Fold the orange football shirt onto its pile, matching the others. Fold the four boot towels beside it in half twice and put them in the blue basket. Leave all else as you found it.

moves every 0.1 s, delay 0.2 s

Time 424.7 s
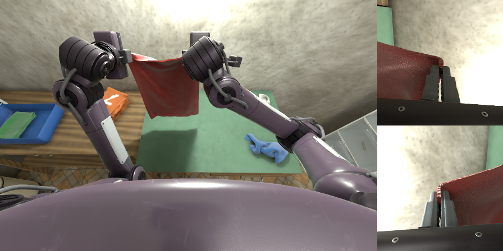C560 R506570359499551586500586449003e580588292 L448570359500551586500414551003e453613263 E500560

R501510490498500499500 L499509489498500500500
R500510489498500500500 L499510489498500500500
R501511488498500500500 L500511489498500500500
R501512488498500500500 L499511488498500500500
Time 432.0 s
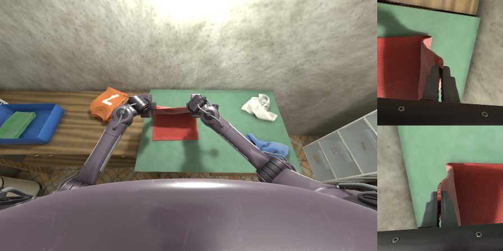C560 R508654368499582557501557418003e568611268 L448654368499582557499443582003e417613253 E500560

R502513481493500500500 L501513481493500500500
R502513481493500500500 L501513481493500500500
R501514482493500500500 L502514481493500500500
R501514483494500500500 L501514483493500500500
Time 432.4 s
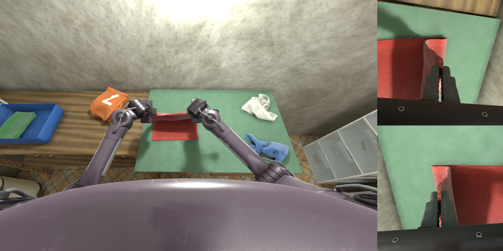C560 R508661359499589547501547411003e566613263 L448661359499588547499453588003e420614249 E500560

R502514483494500500500 L501515483493500500500
R501514484493500500500 L501515484493500500500
R501514485493500500500 L501514485493500500500
R501514485493500500500 L501513486493500500500
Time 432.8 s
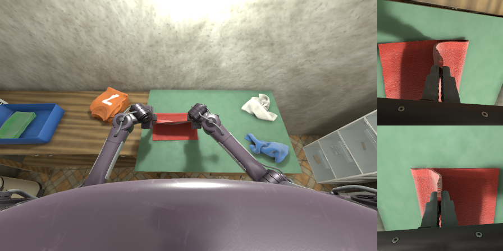C560 R509667353500592539501539408003e564615259 L449667353499592539499461592003e423616247 E500560

R502514486493500500500 L501513486493500500500
R501513487493500500500 L502513486493500500500
R501513487493500500500 L501513487493500500500
R501513488493500500500 L501513488493500500500
